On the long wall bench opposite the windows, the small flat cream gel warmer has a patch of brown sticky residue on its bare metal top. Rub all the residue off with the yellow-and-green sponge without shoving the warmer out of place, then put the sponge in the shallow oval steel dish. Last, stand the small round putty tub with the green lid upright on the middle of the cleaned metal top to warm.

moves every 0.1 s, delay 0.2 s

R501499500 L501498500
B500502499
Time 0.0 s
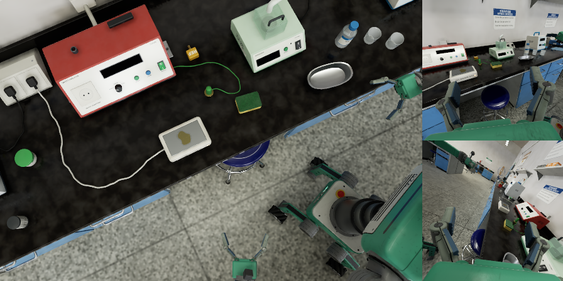C579 R648790342412507452452471583116e780788369 L534791232501507600598482500116e585783111

B501507496
L501499499 B503515492
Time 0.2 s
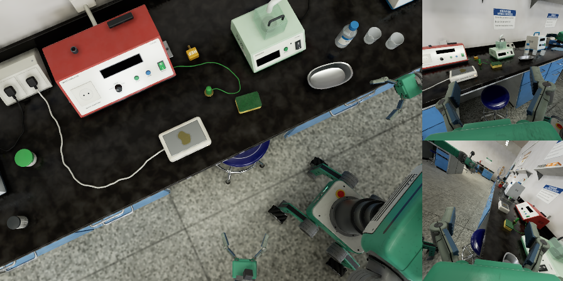C579 R648790342412507452452472583116e780788369 L534791232501507600598481500116e585783111

R499498497 B505523488
B507530484
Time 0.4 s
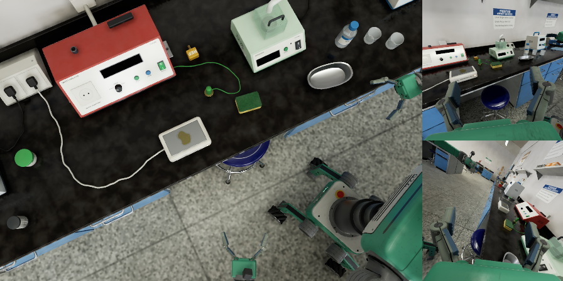C579 R648790342412507453453472584116e780788368 L533790232502507600598482500116e584783111

B508537480
B510543476
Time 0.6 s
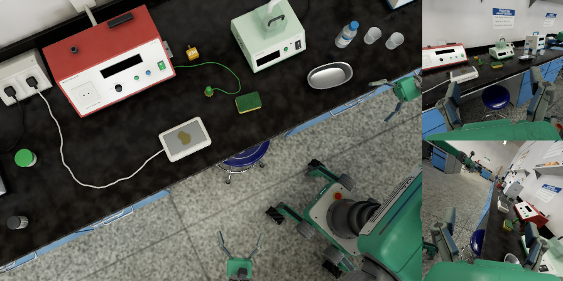C579 R646790339411507455455472585116e778788364 L529790232504507600598482498116e578783109

B511548473
B512553470
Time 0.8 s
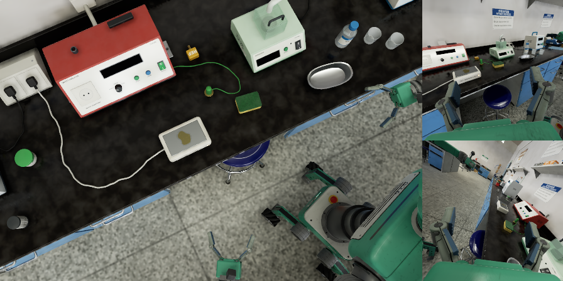C579 R642790335410507457457472586116e775787357 L521790231507507600598482494116e568783108

B513559468
B515562466
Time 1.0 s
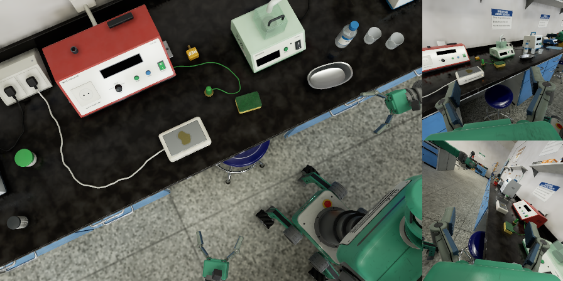C579 R636790329408507461461472588116e771787347 L511791231511507599598482490116e554783106

B516566464
B516568462
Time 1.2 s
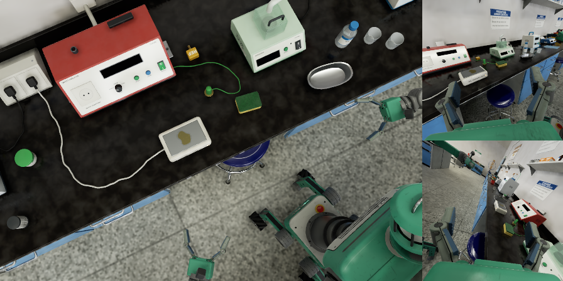C579 R630790324406507466465472589116e766788334 L501790231516507598597482486116e537783104

L500499499 B517570461
B517571460
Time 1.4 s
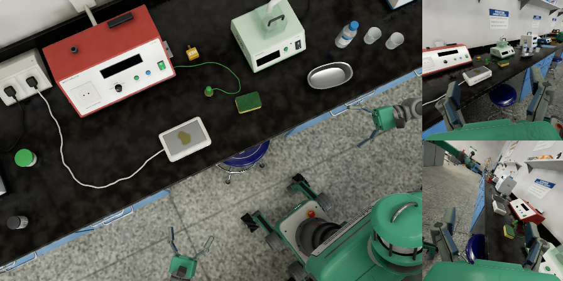C579 R622790318405507471470472591116e759788321 L488791233521507597596482480116e518783104

B517571461
B517571461
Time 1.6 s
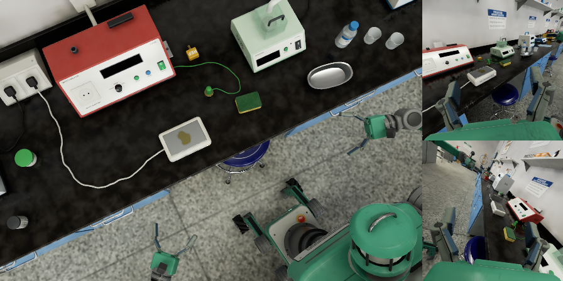C579 R614790311403507477476471593116e751788307 L475790235527507596595482475116e498783104

B517569461
B516567463
